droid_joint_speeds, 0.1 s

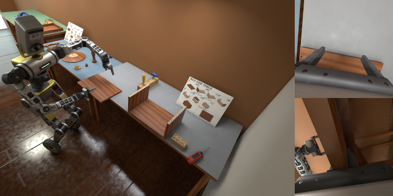R joints 23 0 -80 73 -120 -15 54, 337 252 749, 42 91 0, 0 0 -100, 18. L joints 105 80 -113 105 -104 82 92, 409 457 867, 10 23 -97, 91 -42 0, 108. Torso joints 347. Base. Camera 1132 -801 1780, -16 73 -66, 95 29 9

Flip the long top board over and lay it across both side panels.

[0.33, 0.04, -0.47, 0.02, 0.90, -0.32, -0.46, 1.00, 0.00, 0.00, 0.00, 0.00, 0.00, 0.00, 0.00, 0.02, 0.001, 0.000, 0.000, 0.00]
